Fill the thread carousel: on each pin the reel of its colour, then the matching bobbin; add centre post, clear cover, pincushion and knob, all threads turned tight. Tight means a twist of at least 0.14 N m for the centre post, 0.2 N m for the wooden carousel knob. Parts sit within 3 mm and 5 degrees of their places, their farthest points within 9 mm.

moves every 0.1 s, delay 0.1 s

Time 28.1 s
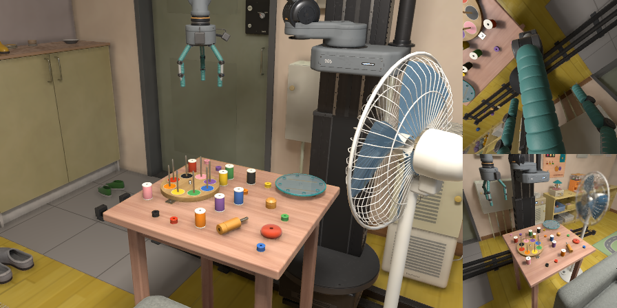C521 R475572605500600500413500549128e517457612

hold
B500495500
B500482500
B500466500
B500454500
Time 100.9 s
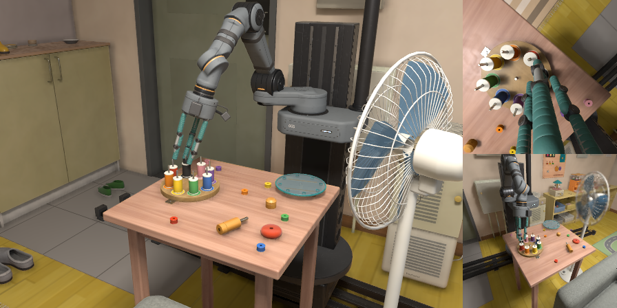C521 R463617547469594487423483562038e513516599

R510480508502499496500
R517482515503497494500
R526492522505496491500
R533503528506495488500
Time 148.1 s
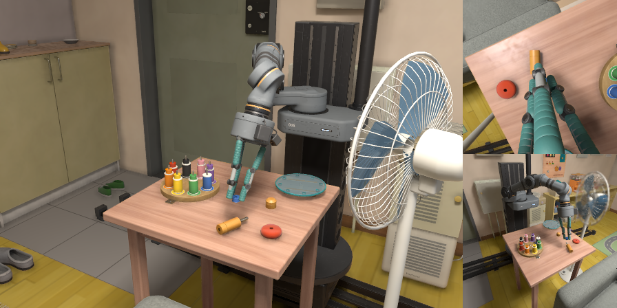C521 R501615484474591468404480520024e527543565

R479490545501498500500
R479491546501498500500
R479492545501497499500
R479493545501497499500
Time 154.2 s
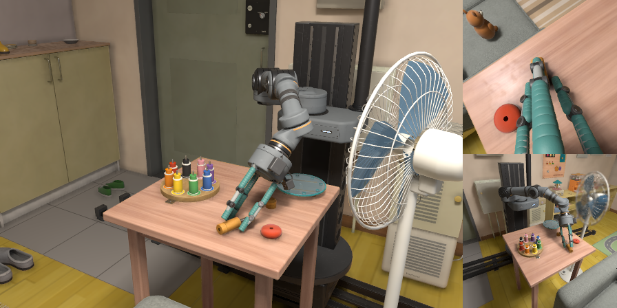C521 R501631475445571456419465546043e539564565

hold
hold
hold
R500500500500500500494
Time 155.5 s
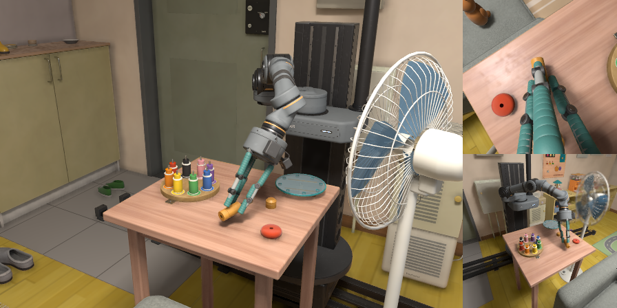C521 R502623483455582465413470539031e535551567

R503498525513498488500
R503499524513497488500
R502500524513497488500
R503500524513498488500
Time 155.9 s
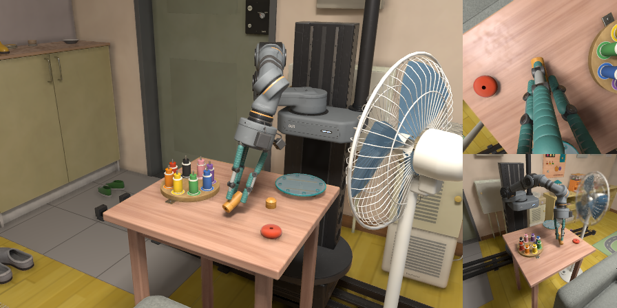C521 R503622494472594481407479530031e529543566

R503500524514498488500
R503501524514497488500
R502501523513497488500
R502501524513497488500
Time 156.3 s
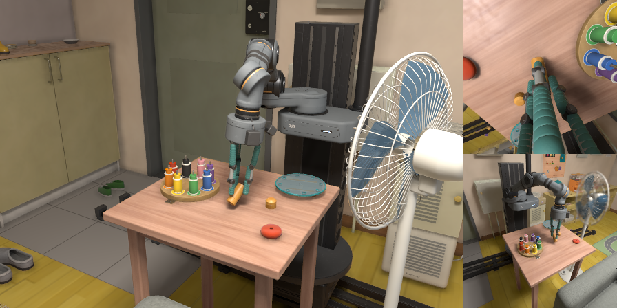C521 R504622504491600500403491523031e523541562

R502500524513497489500
R503501524514497489500
R502501524514497489500
R502502524513498488500
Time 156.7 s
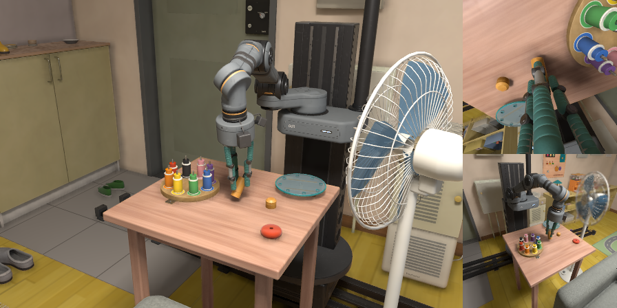C521 R506622515508598519402505518031e518542556

R502502524513498489500
R502502524514497489500
R503502525514496488500
R503502525513497488500
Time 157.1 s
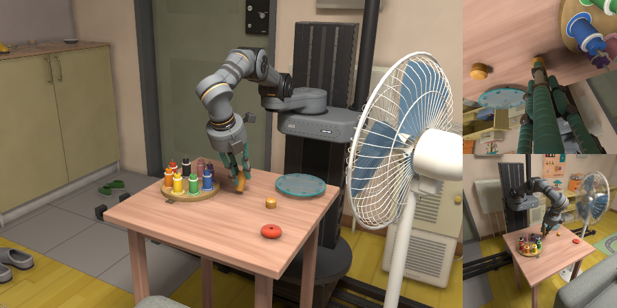C521 R507623526524589538403519517031e513547550

R502502526513497489500
R502504523512497490500
R502505519510498492500
R501503512506499495500
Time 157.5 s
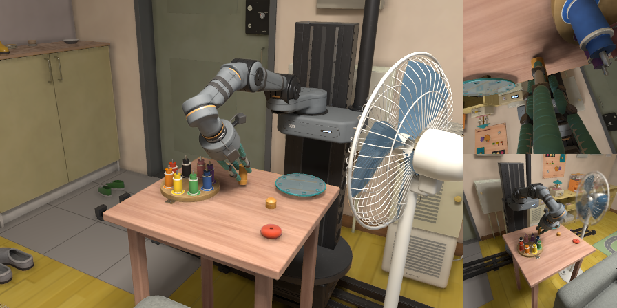C521 R508624536537575554407533518031e510555545

hold
R501500500501499500500
hold
R500500500
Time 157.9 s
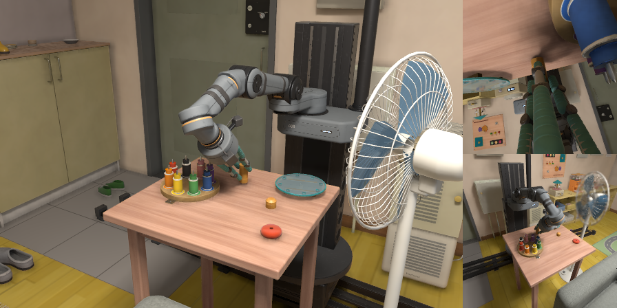C521 R508625539540570559409536519031e510558543

R499500501
hold
R500501500
R500502501500500501500
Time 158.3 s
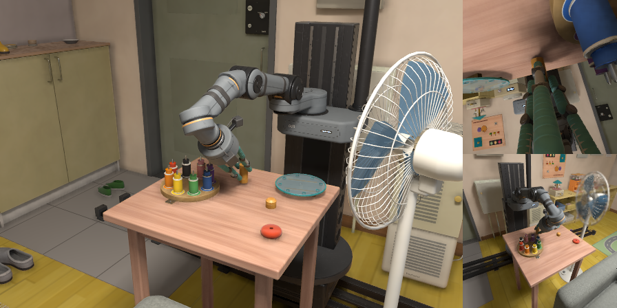C521 R508625539539570559408536519031e510558543

R500503502
R500504501499500501500
R500504500
R500504500
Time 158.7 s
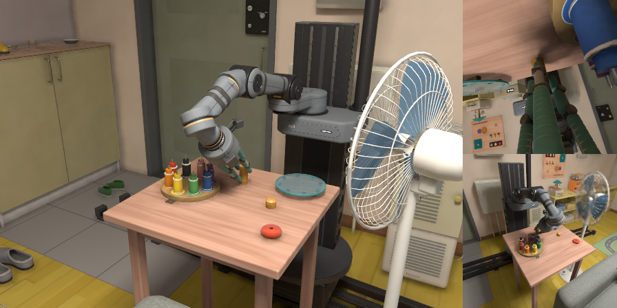C521 R508626540539571559408534519031e510557544

R500500500500500500500
hold
hold
hold
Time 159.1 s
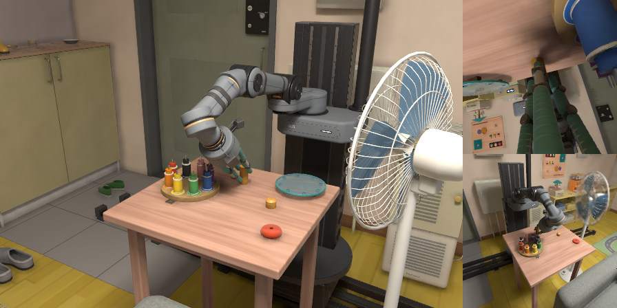C521 R508626540538571559408534518031e510557544

hold
hold
R499500500500500500515
hold
hold
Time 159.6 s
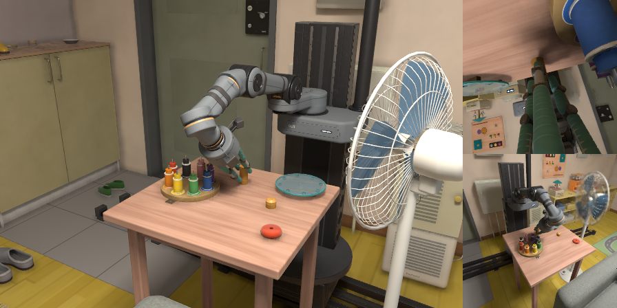C521 R508626540538571559408534519034e510557544

hold
hold
hold
R500500500498500501500
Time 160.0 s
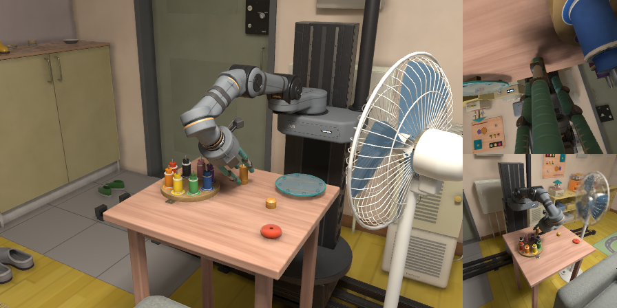C521 R508626540538571559408534518046e510557544

R500500501494500504500
R501499502489500507500
R502499502485500509500
R502499501484501510500
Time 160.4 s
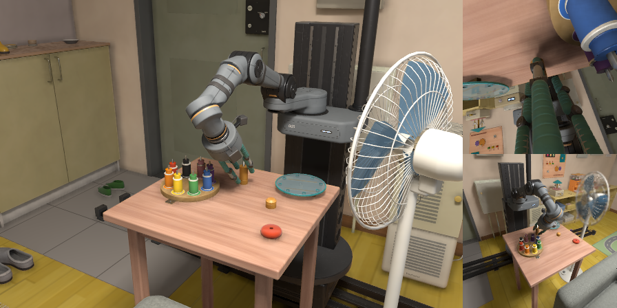C521 R508626540532580551405529514046e510548549

R501500501485501510500
R500500501485500510500
R501500501485500509500
R501499502484500509500
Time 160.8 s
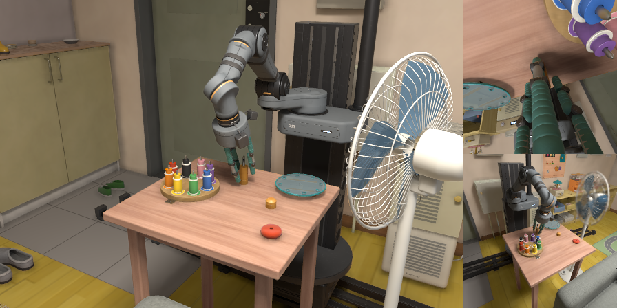C521 R509626541519593531402517509046e515532564

R500500502485500510500
R501500502485500509500
R501500501486500509500
R500499501488500507500
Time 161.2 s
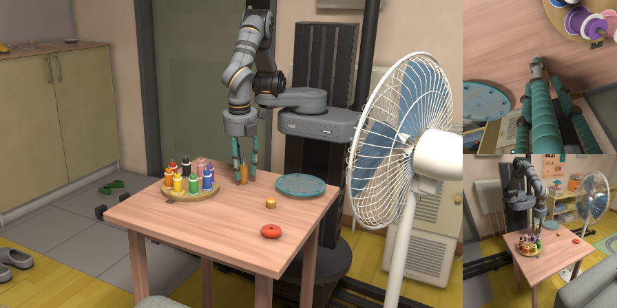C521 R510626542505600508400505507046e520521580

hold
R500500500498500501500
hold
R500500500
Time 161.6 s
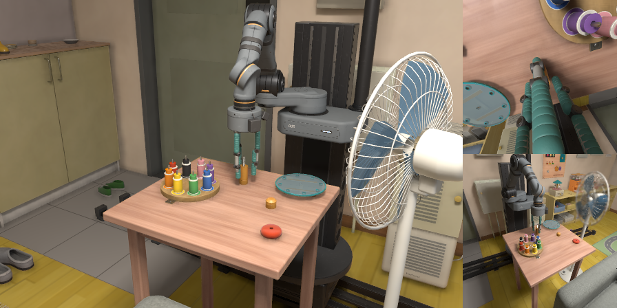C521 R510626542500600500400500507046e523517588

R500500500500500500473
hold
R500500501
hold
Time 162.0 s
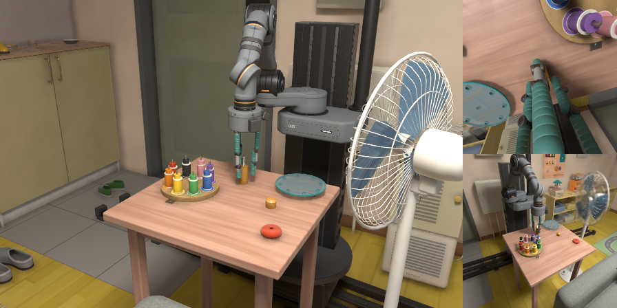C521 R510626542500600500400500507037e523517588

R499500501
hold
hold
R500500500501500500492
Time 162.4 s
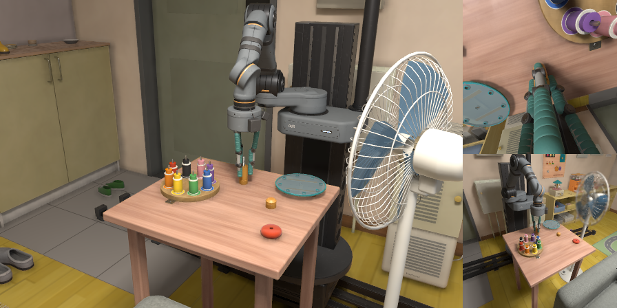C521 R510626543500600500400500507025e523517588

R500497500
R500488499500499500500
R497477499499497500504
R491466499500493500500
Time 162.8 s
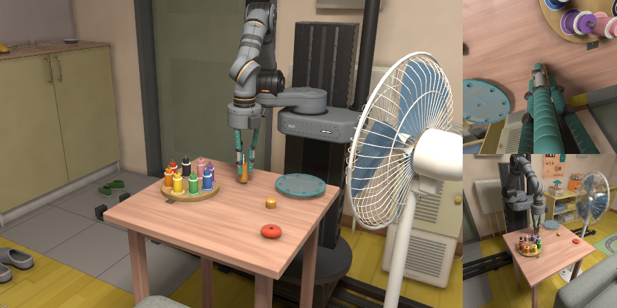C521 R509623542500600500400500506025e523516588

R485461497501489500500
R480467495501486500500
R478475494500483500500
R477483494500482500500
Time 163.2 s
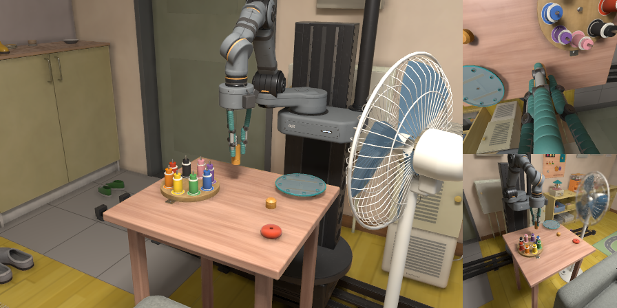C521 R502608541500600500401500488025e523513592

R477488495500483500500
R477491495500483501500
R478493494500482501500
R478495494500482500500
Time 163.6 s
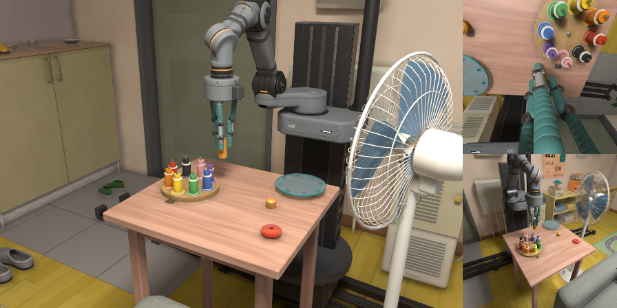C521 R492602539500600500408500462025e519514590

R477497495500482500500
R477499495500482501500
R478501495500483501500
R478503494500483501500
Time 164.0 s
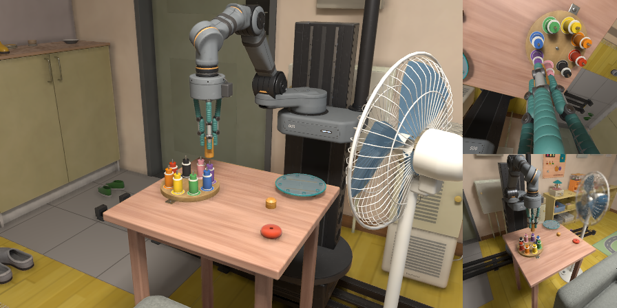C521 R482601536500600500421500438025e513518586

R477506494500482500500
R477510495500482500500
R478515495499484501500
R483523496499488501500
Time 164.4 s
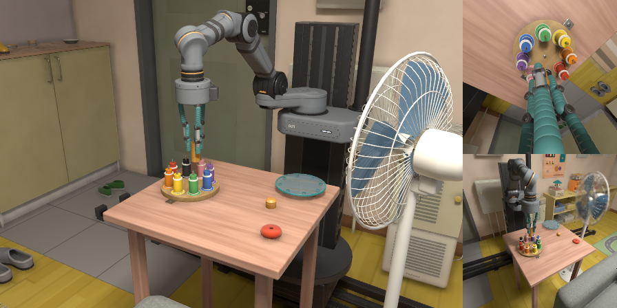C521 R472605534501600501441501420025e507523581

R490529498500493501500
R495528499500497500500e493513499
R499521500499494500500
R500511500499480500500
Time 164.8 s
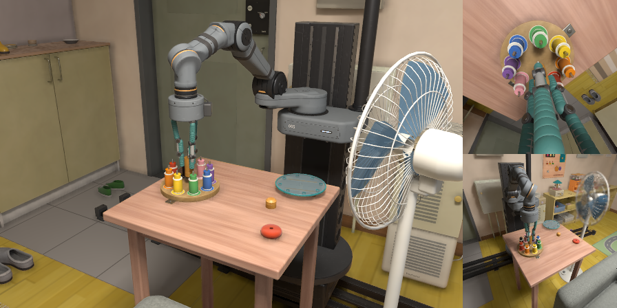C521 R468617533500600501449501414025e503529578

R500503500500467500500
R500500500500462501500
R500499500500466501500
R500499500500481500500
